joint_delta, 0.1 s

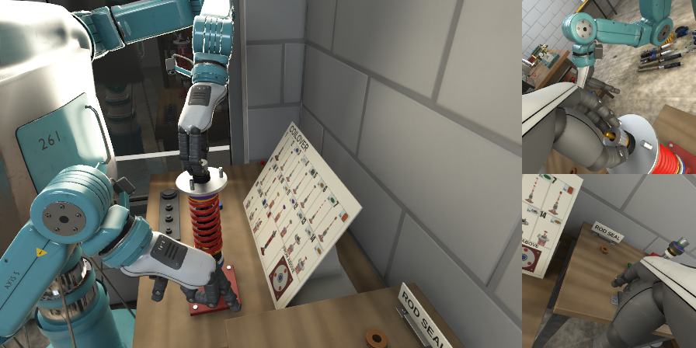R joints 17 17 -5 134 17 -102 23, 439 -220 920, 0 14 -99, 100 -4 0, 72, tips 15 -12 123, 16 105 124, 6 44 74. L joints 112 27 -102 110 109 -45 -14, 399 -19 1034, 0 0 -100, 0 100 0, 25, tips 16 -26 124, 24 -66 125, 6 -66 125. Torso joints 303. Base. Camera 573 -535 1329, -10 85 -51, 99 12 0

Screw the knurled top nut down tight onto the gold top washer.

R500500500500500499500499t500500500i500500500m500500500 L498500502499502499497496t500501500i500504500m500505500 B500500500
